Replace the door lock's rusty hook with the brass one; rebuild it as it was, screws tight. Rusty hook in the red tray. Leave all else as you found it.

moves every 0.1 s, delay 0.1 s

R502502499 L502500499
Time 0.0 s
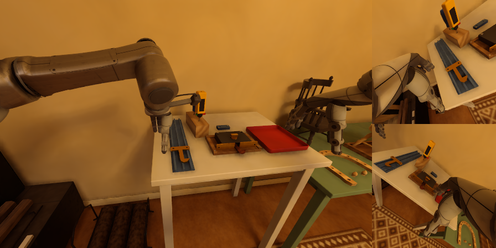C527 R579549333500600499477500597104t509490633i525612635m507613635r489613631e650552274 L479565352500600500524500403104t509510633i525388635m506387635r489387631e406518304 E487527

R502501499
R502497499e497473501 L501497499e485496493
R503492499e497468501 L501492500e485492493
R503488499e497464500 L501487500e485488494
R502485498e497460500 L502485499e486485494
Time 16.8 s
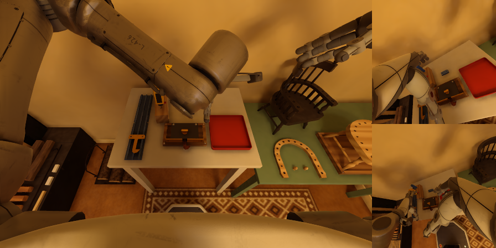C555 R557534320408538490518562576104t509490633i525612635m507613635r489613631e651542249 L511585335500600500514500401104t506538615i525358612m507357612r489357608e430518333 E500555

R478484516459523542500e498504510
R483486521454523541500e500505510
R488489525449523541500e498504512
R493495530445523541500e500506510
R498501534442522541500e499504510
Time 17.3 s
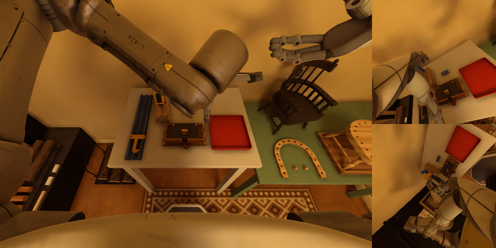C555 R548524333408473529473596506104t509490633i525612635m507613635r489613631e650546253 L511585335500600500514500401104t506538615i525358612m507357612r489357608e430518333 E500555

R502504538440522542500e499504511
R505503545438522545500e498504516
R509500554439524549500e496505522
R514497560445525549500e495502525
R516501559450526545500 L498501499500499500500
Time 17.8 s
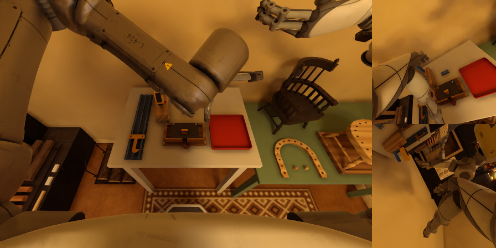C555 R553524360457484589410518459104t509490633i525612635m507613635r489613631e649549262 L511585335500600500514500401104t506538615i525358612m507357612r489357608e430518333 E500555

R515511554453526540500
R513523547455525536500
R511534539456525533500
R508542530457524528500
R505547520458524524500
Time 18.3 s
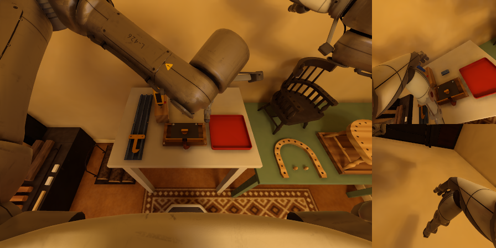C555 R562537386490547588420444520104t509490633i525612635m506613635r489613631e645547275 L511585334500600500515500401104t506538615i525358612m507357612r489357608e430518333 E500555

R502549510460523519500
R500549501463523515500e490486522
R500546494466522511500e490484520
R501541489469521508500e491486518
R501536486473519505500e490485517
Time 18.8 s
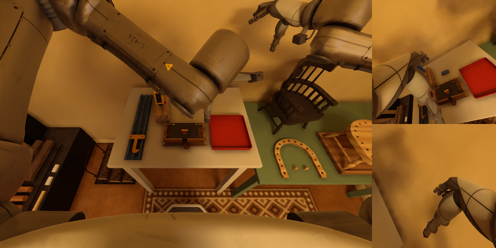C555 R564564387496590543457460581104t509490633i525612635m506613635r489613631e640542285 L511585334500600500515500401104t506538615i525358612m507357612r489357608e431518333 E500555

R501530484477517503500e491487515
R501525483480515501500e492489513
R501520484484512500500e492488511
R501515486487510499500
R501510489491507498500
